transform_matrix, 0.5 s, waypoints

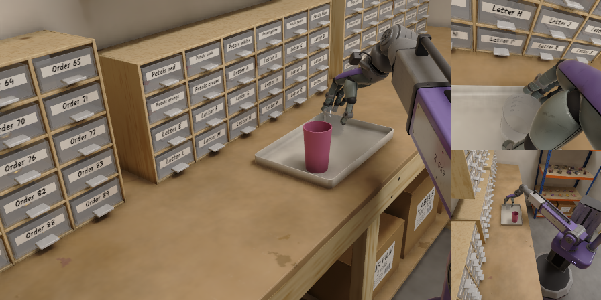R 89 -683 58, 33 9 -94, 26 -97 0, 69, tips 15 6 122, 21 90 123, 4 91 123, -12 92 120, -28 94 102. Camera 392 360 510, -2 -89 -45, -100 6 -7
matrix: 0.907 0.257 0.333 0.089 0.241 -0.966 0.088 -0.683 0.344 0.000 -0.939 0.058; gripper: 0.069; thumb: 0.015 0.006 0.122; index: 0.021 0.090 0.123; middle: 0.004 0.091 0.123; ring: -0.012 0.092 0.120; little: -0.028 0.094 0.102

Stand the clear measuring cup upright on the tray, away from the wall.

matrix: 0.908 0.256 0.332 0.091 0.241 -0.967 0.088 -0.683 0.344 0.000 -0.939 0.050; gripper: 0.066; thumb: 0.015 0.008 0.122; index: 0.021 0.085 0.123; middle: 0.004 0.087 0.123; ring: -0.012 0.089 0.120; little: -0.028 0.092 0.103
